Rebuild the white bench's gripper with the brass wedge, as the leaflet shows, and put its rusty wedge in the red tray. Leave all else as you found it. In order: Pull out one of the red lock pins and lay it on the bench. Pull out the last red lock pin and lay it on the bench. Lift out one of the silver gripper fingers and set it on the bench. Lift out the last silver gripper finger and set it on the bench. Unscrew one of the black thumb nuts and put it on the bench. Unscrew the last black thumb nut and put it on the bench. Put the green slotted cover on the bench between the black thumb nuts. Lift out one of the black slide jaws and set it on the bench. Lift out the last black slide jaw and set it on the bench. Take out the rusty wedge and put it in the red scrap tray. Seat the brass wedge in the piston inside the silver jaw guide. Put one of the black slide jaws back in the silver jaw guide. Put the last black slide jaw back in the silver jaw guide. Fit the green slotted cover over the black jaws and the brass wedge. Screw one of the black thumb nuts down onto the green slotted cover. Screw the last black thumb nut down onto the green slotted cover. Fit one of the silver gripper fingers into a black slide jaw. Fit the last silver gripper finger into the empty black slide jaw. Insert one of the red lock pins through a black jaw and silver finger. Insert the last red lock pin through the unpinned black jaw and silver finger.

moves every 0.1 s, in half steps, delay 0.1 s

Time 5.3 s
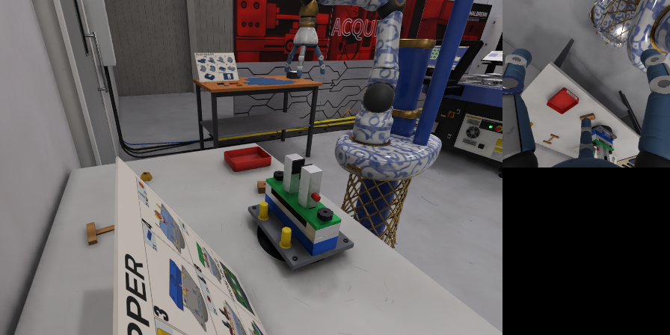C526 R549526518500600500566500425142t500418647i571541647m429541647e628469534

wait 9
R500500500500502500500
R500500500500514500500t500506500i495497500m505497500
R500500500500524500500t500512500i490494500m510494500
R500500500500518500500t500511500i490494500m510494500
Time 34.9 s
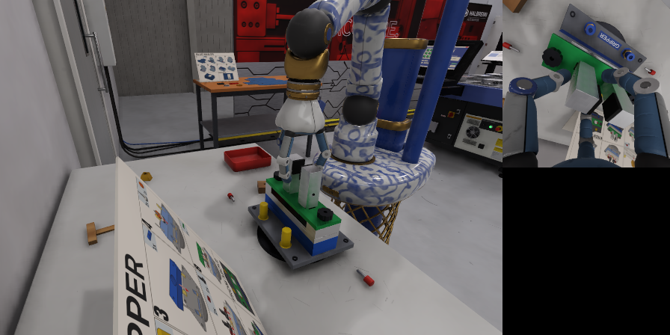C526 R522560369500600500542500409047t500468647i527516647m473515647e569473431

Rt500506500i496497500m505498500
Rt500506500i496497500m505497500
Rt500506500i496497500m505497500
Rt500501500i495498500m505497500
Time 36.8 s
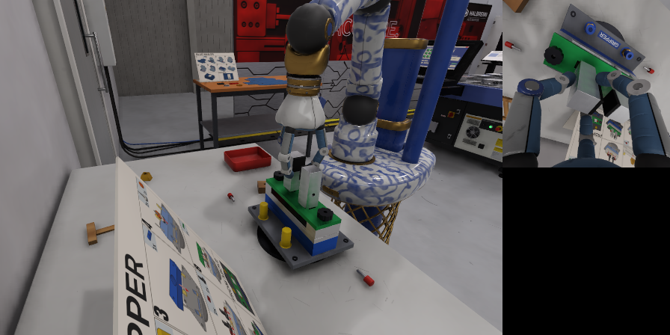C526 R522556369500600500542500409031t500476647i520511646m480511647e569472432

R500458500t500506498m508495497
R502458503i493496497m509495496
R512464516t500507497i492496496
R523470533
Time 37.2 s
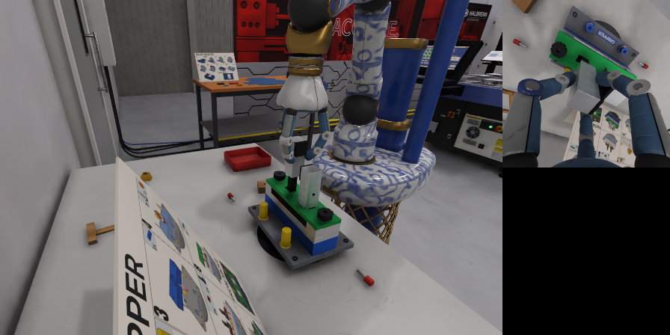C526 R522549370500600500542500409030t500476647i520511646m480511647e570471434

R539482556i492496497m509495496
R549494573
R551514577
R547536570
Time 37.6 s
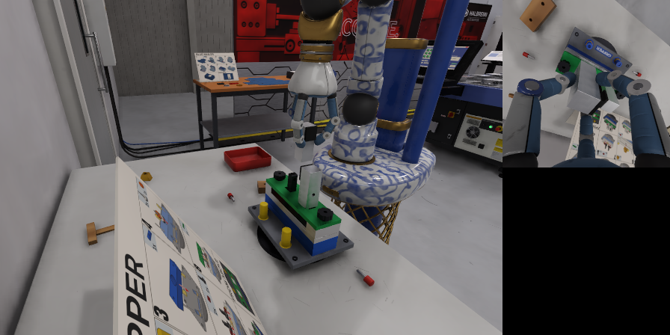C526 R530545380499600499542500409030t500477646i520512646m481511647e576467445

R537560557
R531576547
R527584540
R525586536
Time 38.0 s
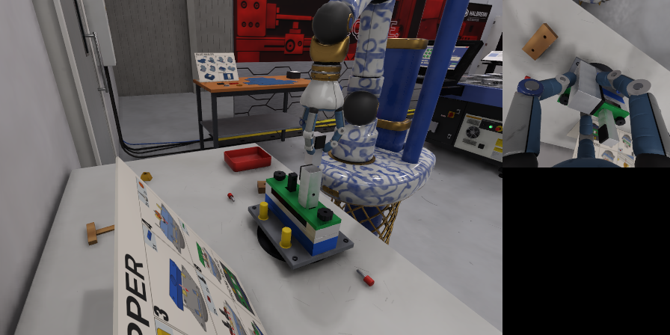C526 R538559394499600500542500409030t500477646i520512646m481511647e582465455

R523584535t500506498i491495496m509496496
R520576530
R514560520
R507540508
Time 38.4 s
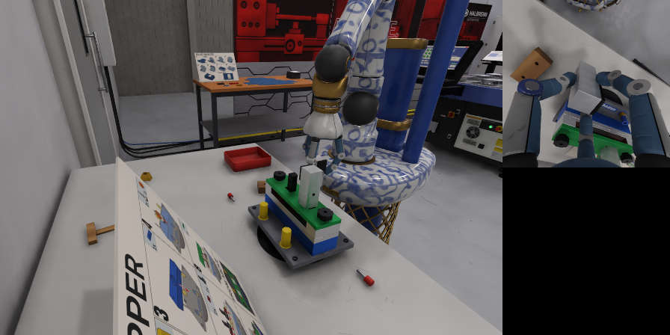C526 R542575400500600500542500409030t500477646i520512646m481511646e581465453

R502520503
hold
hold
R500498500
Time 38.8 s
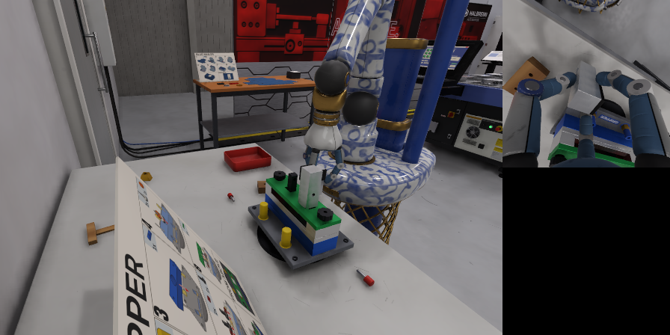C526 R543581401500600500542500409030t500477646i520511646m481511646e580465451

R500500500
R498506501499500498500
R498512504
R498516504i490496496m510497497
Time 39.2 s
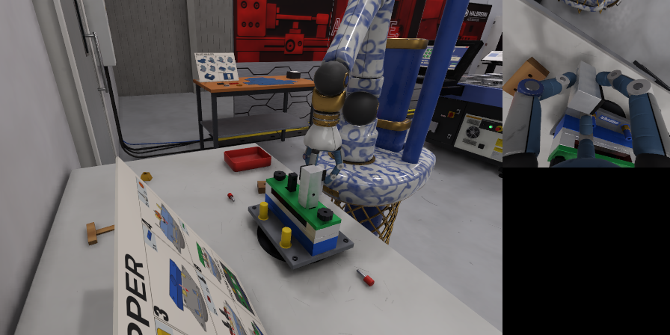C526 R543581401500600500542499409030t500477646i520511646m481511646e580465451

R499516503
R500514500
R500510500
R500504500498500501500
